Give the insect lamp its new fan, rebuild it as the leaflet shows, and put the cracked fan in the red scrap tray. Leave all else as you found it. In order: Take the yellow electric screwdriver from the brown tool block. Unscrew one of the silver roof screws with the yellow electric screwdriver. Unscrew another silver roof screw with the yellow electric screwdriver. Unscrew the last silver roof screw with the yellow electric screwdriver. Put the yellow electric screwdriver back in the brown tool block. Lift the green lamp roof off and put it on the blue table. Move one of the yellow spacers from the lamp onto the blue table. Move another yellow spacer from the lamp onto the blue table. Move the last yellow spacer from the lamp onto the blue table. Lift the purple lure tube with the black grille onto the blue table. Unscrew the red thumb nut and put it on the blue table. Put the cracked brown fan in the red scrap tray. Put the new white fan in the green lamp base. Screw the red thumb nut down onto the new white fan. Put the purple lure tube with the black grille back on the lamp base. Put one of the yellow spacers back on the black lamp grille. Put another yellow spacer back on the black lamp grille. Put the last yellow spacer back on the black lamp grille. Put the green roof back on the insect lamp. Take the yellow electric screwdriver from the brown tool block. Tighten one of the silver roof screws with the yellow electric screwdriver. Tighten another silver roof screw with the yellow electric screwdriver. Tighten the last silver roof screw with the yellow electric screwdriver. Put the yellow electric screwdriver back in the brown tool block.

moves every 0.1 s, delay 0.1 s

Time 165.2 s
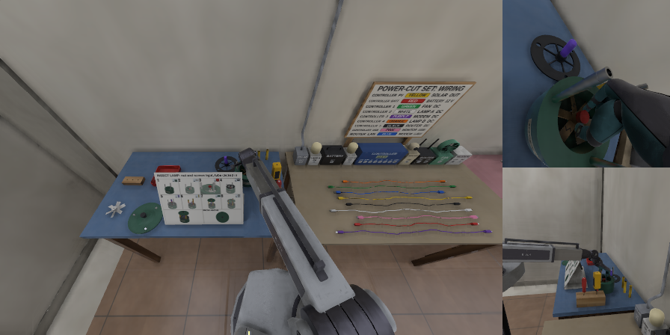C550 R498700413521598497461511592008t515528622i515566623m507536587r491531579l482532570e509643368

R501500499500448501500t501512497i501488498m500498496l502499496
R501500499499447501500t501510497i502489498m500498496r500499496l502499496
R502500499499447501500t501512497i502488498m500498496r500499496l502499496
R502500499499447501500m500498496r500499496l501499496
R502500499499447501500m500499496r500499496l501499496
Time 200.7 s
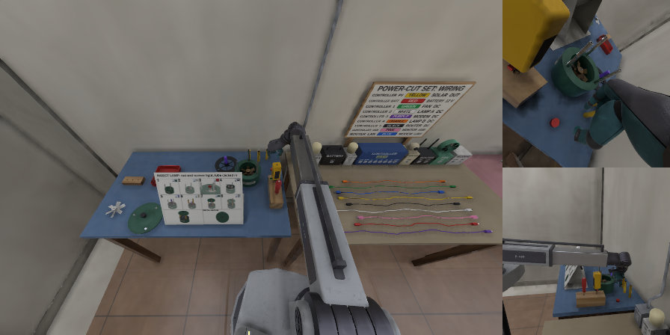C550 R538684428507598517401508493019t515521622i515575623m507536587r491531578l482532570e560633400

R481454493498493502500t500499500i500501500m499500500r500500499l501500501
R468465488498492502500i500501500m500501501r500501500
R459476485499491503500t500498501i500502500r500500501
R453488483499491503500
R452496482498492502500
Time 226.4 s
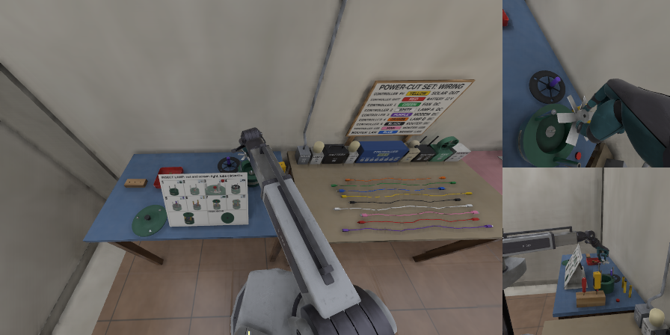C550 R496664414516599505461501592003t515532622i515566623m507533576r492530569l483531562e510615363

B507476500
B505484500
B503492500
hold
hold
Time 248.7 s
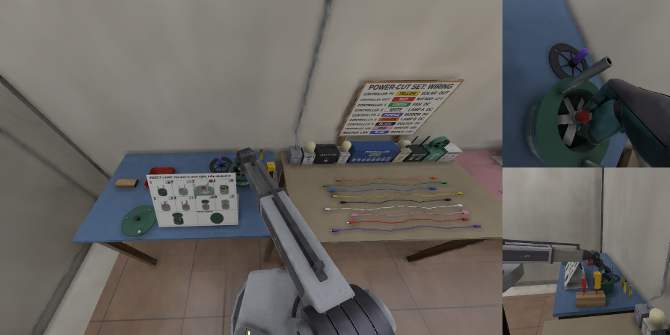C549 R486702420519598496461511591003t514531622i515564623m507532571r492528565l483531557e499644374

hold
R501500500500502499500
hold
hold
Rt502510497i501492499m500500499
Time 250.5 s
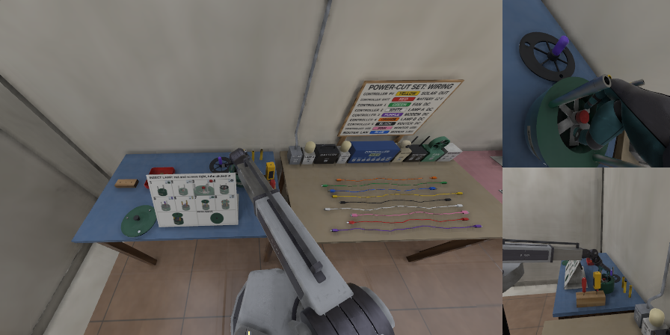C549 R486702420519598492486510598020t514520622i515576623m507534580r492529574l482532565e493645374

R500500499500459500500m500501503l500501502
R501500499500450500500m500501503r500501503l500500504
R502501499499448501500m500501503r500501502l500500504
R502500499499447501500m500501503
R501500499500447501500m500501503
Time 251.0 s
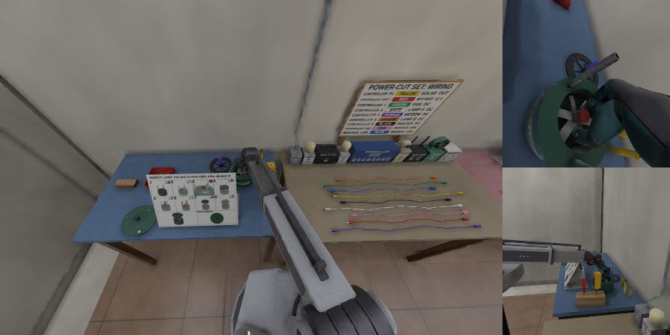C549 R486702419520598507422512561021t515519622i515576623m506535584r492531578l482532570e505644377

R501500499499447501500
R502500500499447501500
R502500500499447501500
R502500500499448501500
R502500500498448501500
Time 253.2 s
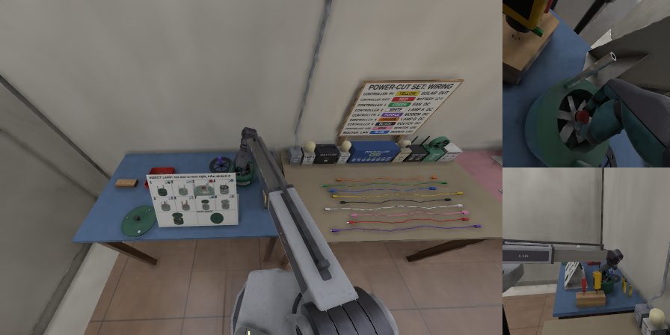C549 R486702419487598515469510406005t516530622i516565623m507534583r492530575l483531567e503645415

R499500499500551501500m500499496r500499496l501499496
R499500500500553501500m500499496r500499496l501499496
R500500500501553500500m500499496r500499496l501500497
R500501500501552500500m500499496r500499496l500500498
R500501501501552500500m500499496r500499496l500500498
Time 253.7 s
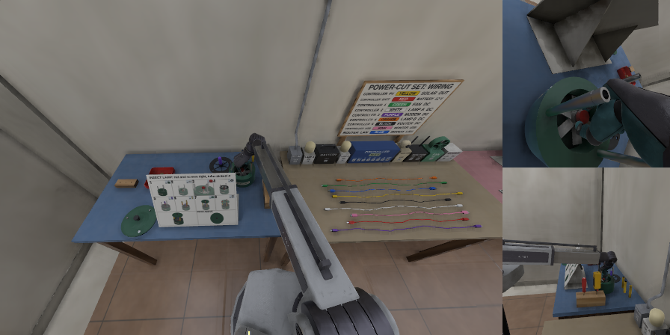C549 R486702419504598519408511463004t516530622i516565623m507532577r492529570l484530560e513645399

R500500501501552500500
R500500501502553500500m500500497r500500497l500501499
R500500501502553500500
R500500501501552499500
R501500502501552499500t501511497m500501498r500500497
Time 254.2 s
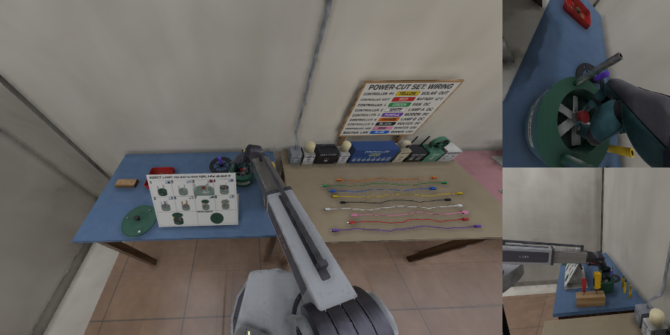C549 R486702420518598508418511556003t516530621i516565623m507532572r492528566l483531557e508645380

R501500502501552499500
R501500501502549499500
R501500501502531499500
R501500501501512499500
hold
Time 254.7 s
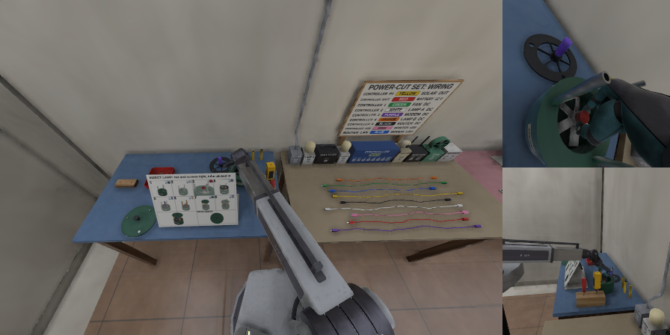C549 R486702420518598493486510598004t515530622i516564623m507533570r492528565l483531557e494645374

R501500500
Rt501509497i501491498r500501499l501500500
Rt500503499i500497499r500500499l501500500
Rt500499500i500501500r500499500l500500501
Rr500499500l500500501
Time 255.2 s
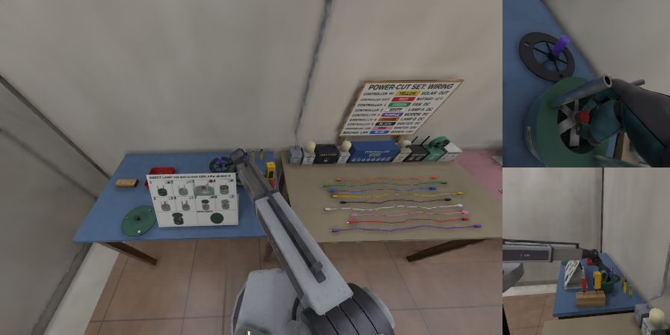C549 R486702420518598492488510599005t516529622i516565622m507533570r492528565l483531557e493645374

Rt500499500
Rt500499500i500501500
Rt500497500i500503500r500501500
Rt500492500i500508500m500500504r500501502l500500503
Ri500509500m500501505r499502508l500500505
Ri499505500m500502511r499502506l499501509
Rm500502507r499501504l499501506
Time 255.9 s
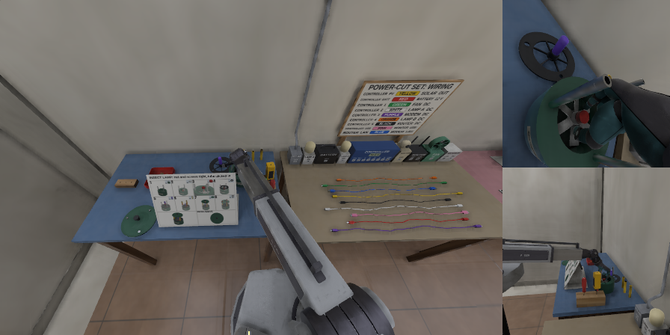C549 R486702420518598492488510599018t515521622i516575623m507533575r492529570l483531561e493645374

Ri499500500m500503505r500501503l500501505
R501500500500496500500m500501503r500501503
R501500499500478500500m499501503r500501503
R500500499499459500500r500501503l500501502
R501500499499450500500m500501502l500501502
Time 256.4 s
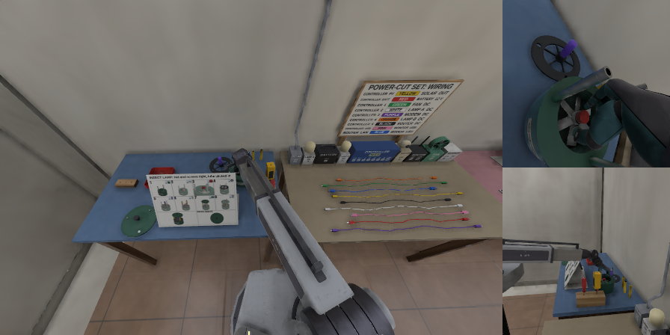C549 R486702419520598496467511594021t515520622i515575623m506536583r492531576l482532567e496645374

R501500499500448501500m500501502l500500503
R502500499500447501500
R502500499500447501500m500500502
R501500499499447501500
R502500500499447501500
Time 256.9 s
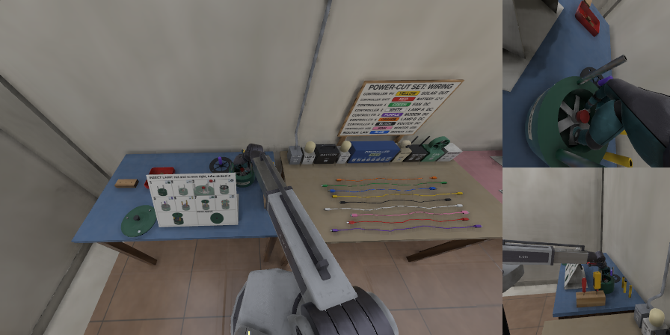C549 R486702419514598516402512517021t516520622i515575623m506536586r492531578l482532570e512645386

R502500500499448501500m500500501
R502500500498448501500
R502500500498447500500
R502500501498447500500
R502500501499448500500
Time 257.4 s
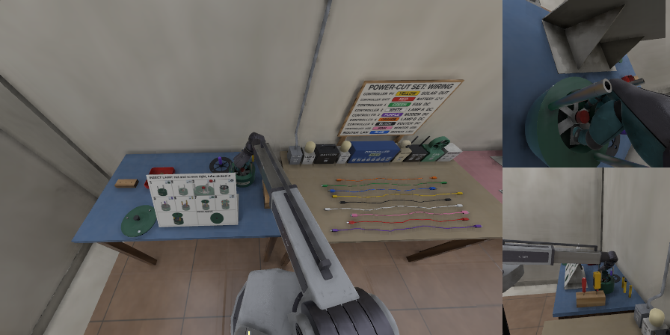C549 R486702419497598521424511436021t515520622i515575623m506536587r492531578l482532570e512645403

R501500501499451500500t499502500
R501500500498469499500t499505500i500497500
R501500500498488499500
Rt500505500i500497500
R500500500500500500500t500504500i500497500
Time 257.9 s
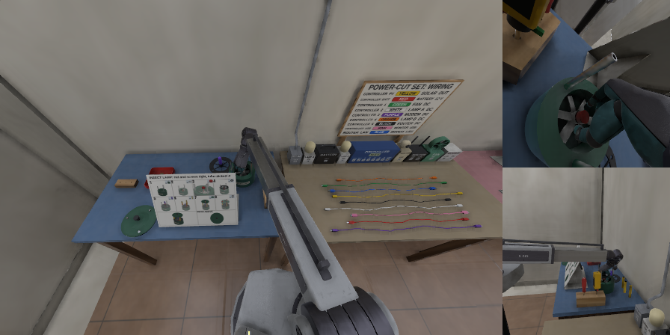C549 R486702419486598515471510405016t515524622i515573623m506536587r492531578l482532570e503645415

Rt500504500
Rt500504500i500498500
Rt500504500i500497500
Rt500504500
Rt500499500i500497500
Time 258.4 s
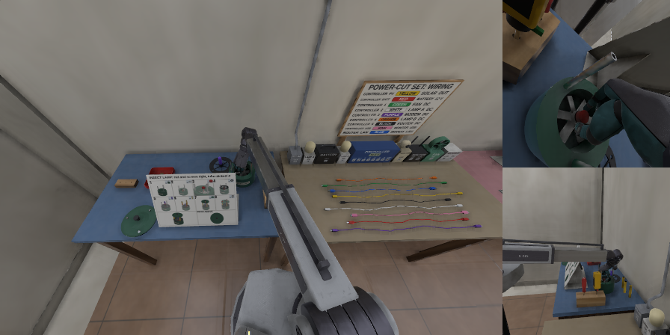C549 R486702419486598515470510405009t515529622i515569623m506536587r492531578l482532570e503645415

Ri500497500
Ri500497500
Ri500496500
Ri501495499
Rt501505499m500500499
Rt501510497i501492498m500499496r500499496l501500498
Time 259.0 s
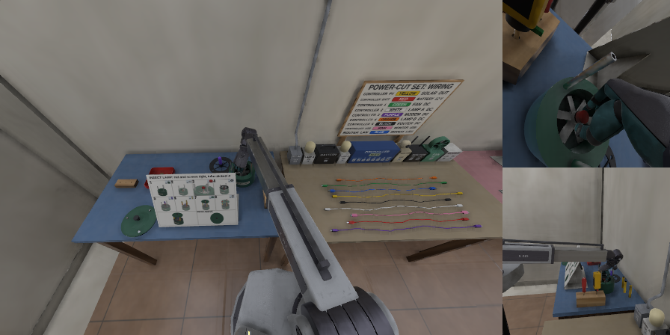C549 R486702419486598515470510405008t515528622i516565622m506536587r492531578l482532570e503645415

R501500500500503500500t501514496i501488498m500498496l501499496
R501500500500521500500t501512496m500498496r500499496l502499496
R500500499500541500500m500498496r500499496l502499496
R500500499500551500500m500498496r500499496l502500496
R500500500501553500500m500499496r500499496l501499496
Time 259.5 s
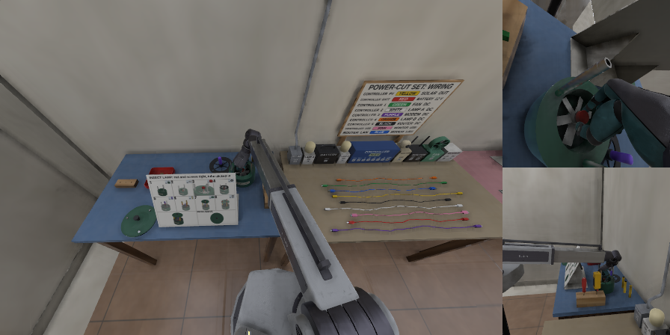C549 R486702419496598519429510431004t514529622i516563622m506534580r492530573l484531564e510645408

R500500500501553500500i502489498m500499496r500499496l501499496
R500501500501553501500m500499496r500499496
R500501501501552501500m500499496r500499496l500500498
R500500501501552500500m500499496r500499496
R501500501501553500500
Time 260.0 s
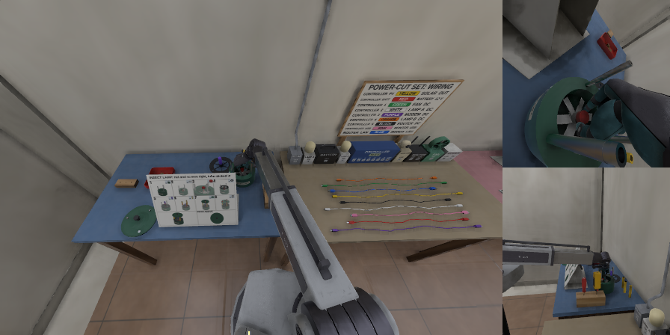C549 R486702420512598515401511510003t514529622i516563622m507532575r492528568l484530559e513645391

R501500501502553500500m500500497r500500497l500501499
R501500501502552499500
R501500501501552499500
R501501501501553499500t503512497m500500498r499500497l500501499
R501500501501549499500
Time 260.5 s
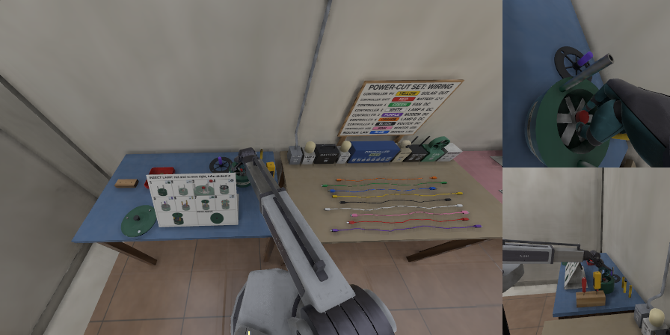C549 R486702420519598496461511591003t514530622i516563622m507532571r492528565l483531557e499645375

R501500500501531499500
R501500500501512499500
hold
hold
Rt502509497i501492498
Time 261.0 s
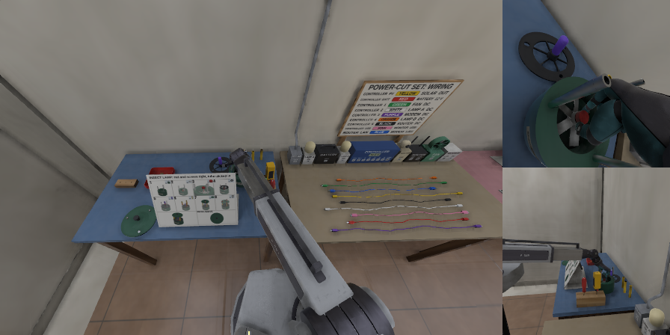C549 R486702420518598492488510599003t515529622i516563622m507532570r492528564l483531556e493645374

Rt501503499i500497499r500500499
Rt500499500i500501500r500500501
Rr499500500
Rt500499500r500500499
Rt500499500i500501500r500500499
Rt500497500i499503500m500500501r500500501l500500501
Rt500494500i499508500m500500503r500500503l500499504
Rt500492500i499510500m500502511r500501506l500500508
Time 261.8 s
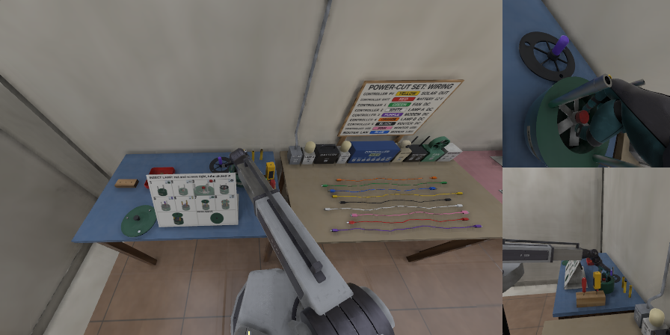C549 R486702420519598492488510599009t515526622i516567623m507532570r492528565l482531557e493645374

Rm500502508l500500505
Ri500503500m500501505r500502508l500501508
Rt500499500m500501503l500501505
R501500500500497500500m500501503r499502505l500502504
R500500499500479500500m500501503l500501502
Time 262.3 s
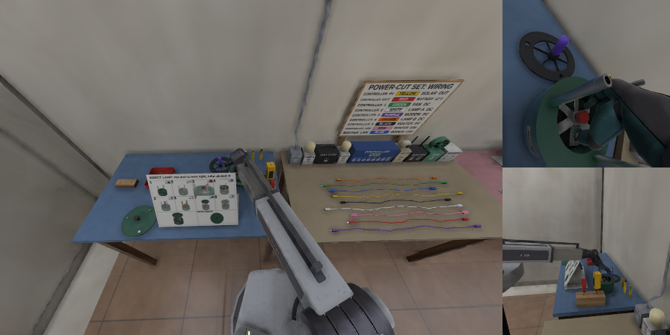C549 R486702420519598492486510598021t515519622i515576623m507534581r492531576l482532567e493645374

R500500498499459500500m500501503r500501502l500501504
R501500498500449500500m500501503r500500501l500500503
R502500499500448501500m500501503
R502500499499448501500m499501503
R501500500499447501500
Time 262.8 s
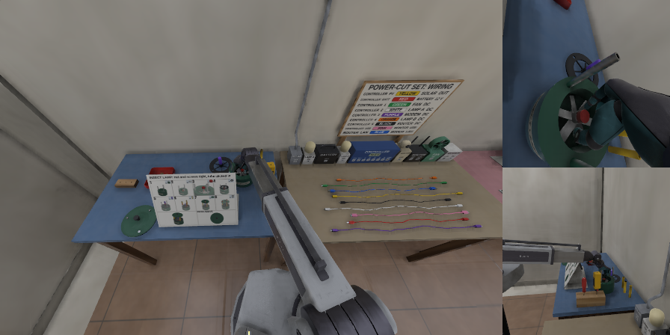C549 R486702419519598509416512553022t515519622i515576623m507535585r491531578l482532570e508644379

R501500500499447502500
R502500500499447502500
R502500500499447501500
R502500500499447500500
R502500500499447500500
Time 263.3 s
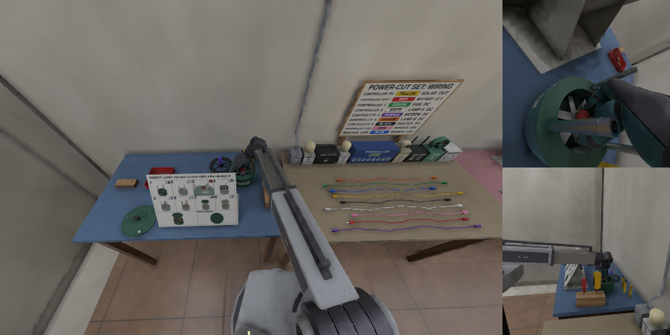C549 R486702419503598521409511460022t515519622i515576623m506536586r491531578l482532570e513645399

R502500500498448500500
R502500501498448500500
R502500501498451500500t501502500
R501500501499469500500t501505500i500496500
R501500500499488499500t500505500
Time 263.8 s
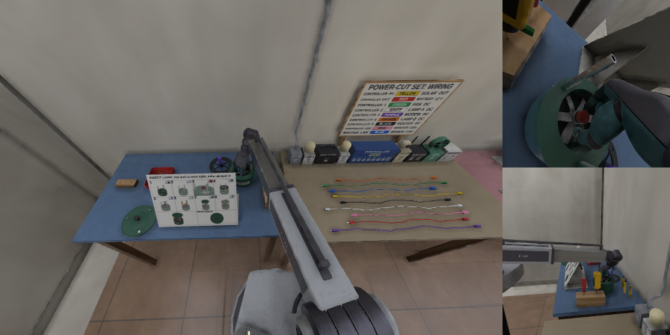C549 R486702419486598516468511406020t515521622i515575623m506536586r491531578l482532570e504645415

Rt500505500
R500500500t500505500i500497500
Rt500504500
Rt500505500i500497500
Rt500505500i500497500
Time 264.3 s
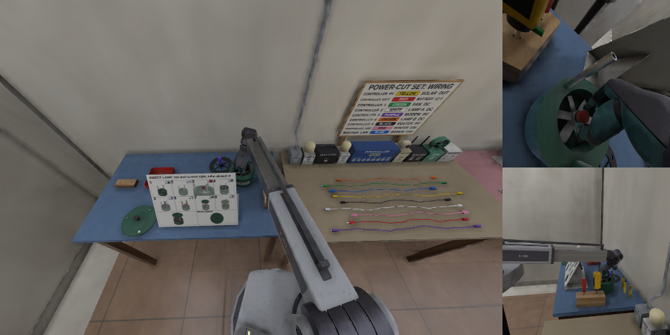C549 R486702419487598515470510405011t515527622i516570623m506536586r491531578l482532570e503645415

Rt500505500i500496500
Rt500500499i500496500
Rt500499499i500496499
Rt500506498
Rt501511497i501494499m501499498r500499497l501500499
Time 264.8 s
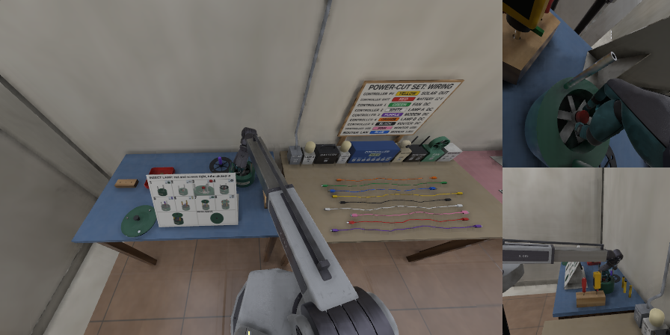C549 R486702419487598515470510405008t515528622i516566623m506536586r491531578l482532570e503645415

Rt501516496i501489498m501498496r500499496l501499496
R501500500500504500500m500498496r500499496l502499496
R500500499500521500500t501514496m500498496r500499496l502499496
R500501499501541500500i502488498m500498496r500499496l502500496
R499501499501551501500t502513496m500499496r500499496l501499496
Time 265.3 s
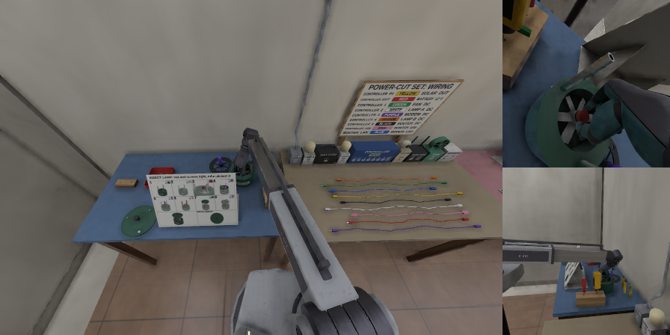C549 R486702419491598517451511413004t514531622i515565623m506534582r491530574l483531565e505645414

R499500499500553501500m500499496r500499496l501499496
R499501500500553501500i501490498m500499496r500499496l500499496
R500501500501552500500m500499496r500499496
R500501500501552500500m500499496r500499496
R500501501501553500500t503514495m500500496r500500496l500501499
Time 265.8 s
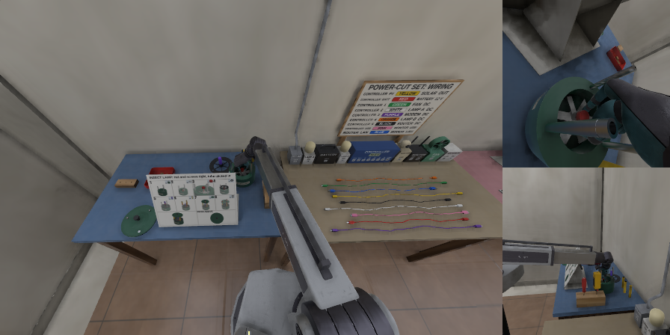C549 R486702419509598517401511490003t514530622i516564623m507532575r492528569l484530559e513645395

R500500501502553500500
R500500502502553500500
R500501502501553500500t504513496m500500497r500500497l501500500
R501501502501553500500
R501500501501552499500
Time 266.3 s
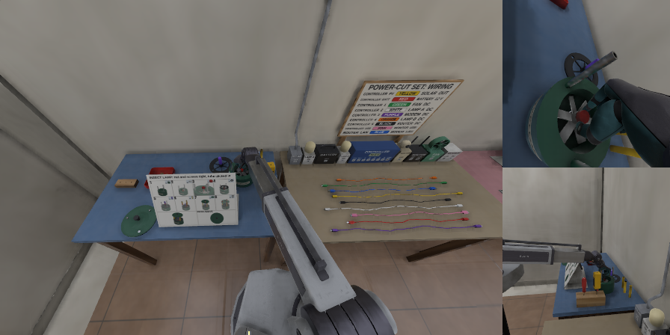C549 R486702420519598502437511577003t515530622i516565623m507532571r492528566l484531557e506645378

R501500501502549499500
R501500501502531499500
R501500501501512499500
hold
hold
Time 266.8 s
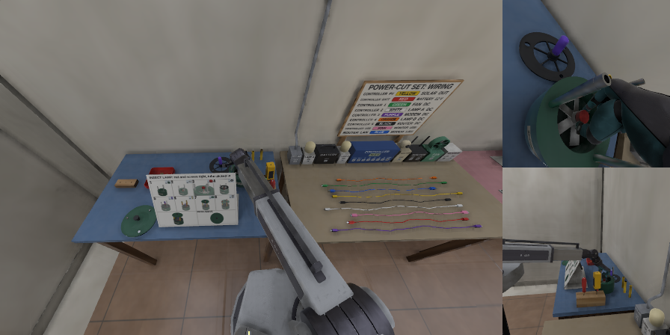C549 R486702420518598492488510599003t516530622i516564623m507532570r492528565l484531556e494645374

Rt501510497i501493499
Rt500503499i500498500r500500499l500500501
Rt500499500i500501500r500501500l501500500
Rr499500500l501500500
Ri500501500r500500499l501500500
Rt501500500i500501500r500500499l499500500
Rt501497500i500503500
Rt500493499i499506500m500500504r500500503l500500505
Rt500491499i500509500m500501506l500500505
Rt499494500m500503512r500502508l500501509
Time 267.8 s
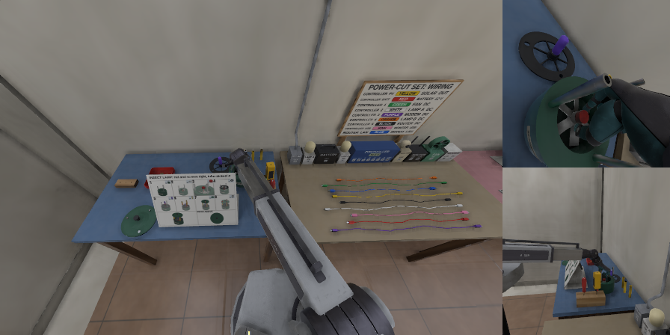C549 R486702420518598492488510599013t516524622i515570623m507532572r492528568l483530558e493645374

Ri500504500m500503508l499501506
Rm500501504r499502506
R500500500500497500500m500501503l500500502
R500501499500478500500r500501503l500501506
R500501498499459500500m500501503
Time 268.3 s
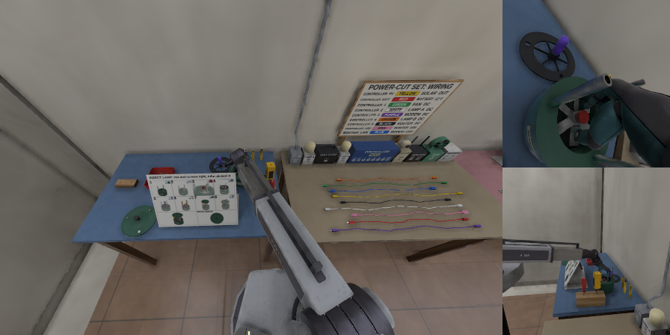C549 R486702420519598492486510598021t515519622i515576623m507535581r491531576l482531565e493645374

R501500498500450500500m499501503r500500501l500501502
R502499499500448501500l500501501
R502500499500447501500m500501503
R502500499499447501500
R501500500499447501500l500500501
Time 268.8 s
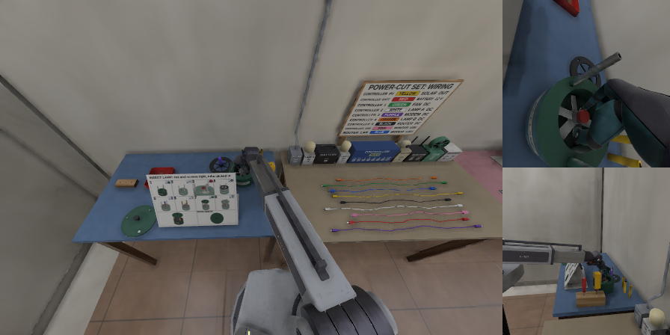C549 R486702419519598509416511553022t515519622i515576623m506536586r491531578l482532570e508645379

R502500500499447501500
R502500500499447501500
R502500500499448501500
R502500500498448500500
R502500500498447500500
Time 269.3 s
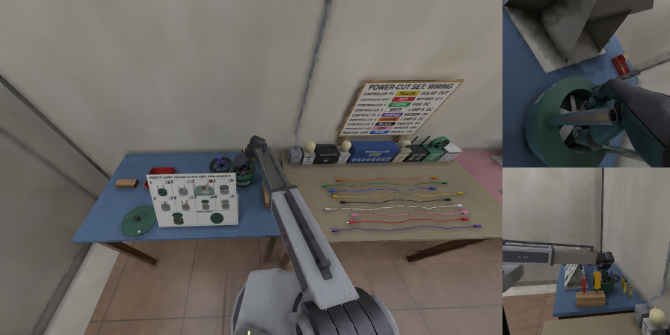C549 R486702419503598521409511461022t515519622i515576623m507536587r491531578l482532570e513645399

R502500501499447500500
R502500501499451500500t500502500i500499500
R501500501498469499500t500506500i500495500
R500500501498488499500
R500500500t500505500i500495500
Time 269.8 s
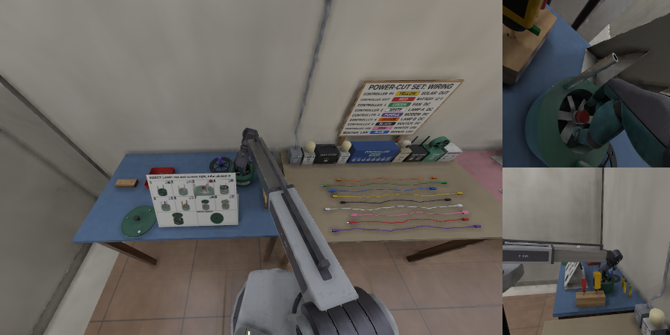C549 R486702419486598516468511406019t515521622i515574623m507536587r491531578l482532570e504645415

R501500499500500500500t500505500i500495500
Rt500505500i500495500
Rt500505500i500495500
Rt500505499i500495499
Rt500500499i501495499
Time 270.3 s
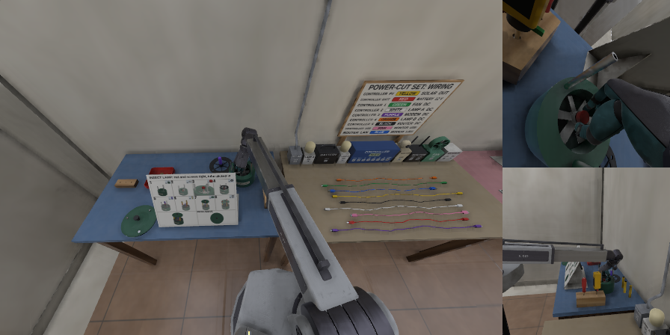C549 R486702419486598515470510405008t515528623i515566623m507536587r491531578l482532570e503646415

Rt500505498m500500499
Rt501510497i501492499m500499496r500499496l501499498
Rt501514496i501488498m500498496l502499496
R500500500500503500500m500498496r500499496
R500500500500521500500i502488497m500498496r500499496l502500496
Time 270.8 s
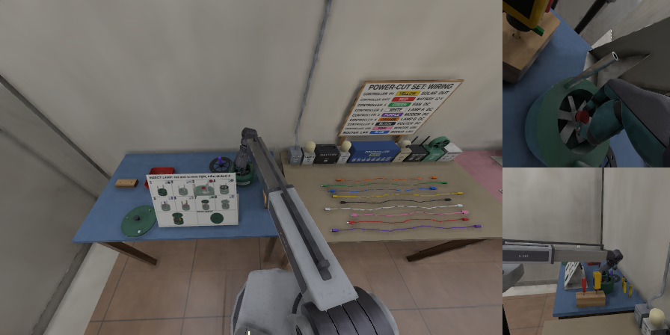C549 R486702419487598515470510405005t515530622i515564623m507535584r491531576l482531568e503646415

R500500500500541500500m500498496r500499496l501499496
R500500500501551500500m500499496r500499496l501499496
R500500500501553500500t501513496m500499496r500499496l501499496
R499500500501552501500m500499496r500499496l501500497
R499500500501552501500m500499496r500499496l501500497
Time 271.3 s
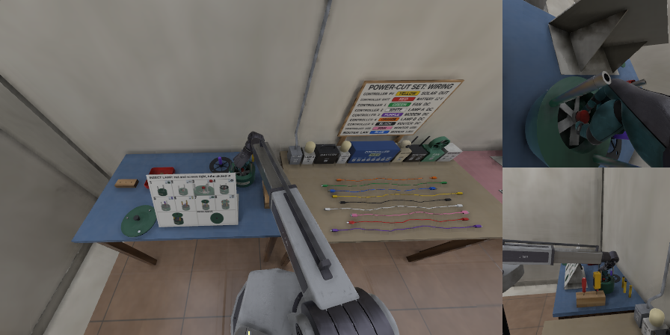C549 R486702419500598520417511446004t515530622i516564622m507533578r492529571l483530561e512645404

R500500501501553500500m500499496r500499496
R500500501501553500500
R500500501501552500500m500500497r500500497l500501499
R500500501502552500500
R500500501502552499500
